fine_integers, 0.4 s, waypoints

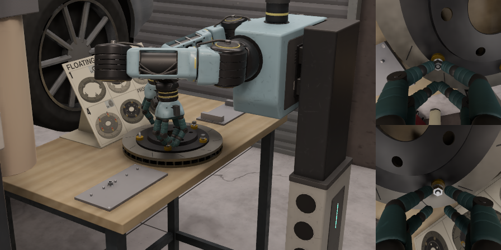R 509 -60 913, 8 -8 -99, 74 68 1, 17, tips 19 -16 131, 19 17 131, -19 17 131, -19 -17 131. L 333 102 917, -9 4 -100, -36 -93 0, 6, tips 19 10 130, 19 -12 130, -19 -5 128, -19 5 128. Base. Camera -565 1375 1546, 52 -78 -35, -84 -55 0
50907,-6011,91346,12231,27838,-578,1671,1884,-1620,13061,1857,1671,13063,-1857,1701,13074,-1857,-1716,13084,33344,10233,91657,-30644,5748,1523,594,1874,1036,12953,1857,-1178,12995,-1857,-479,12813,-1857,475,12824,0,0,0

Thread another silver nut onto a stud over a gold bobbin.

50814,-6031,91429,13046,27492,-637,584,1884,-1269,13066,1857,1130,13063,-1857,1157,13072,-1857,-1078,13082,34442,11355,91559,-25077,17821,1310,0,1867,-1209,11728,1857,2469,10338,-1857,2518,10602,-1857,-2529,10623,-8,-6,0
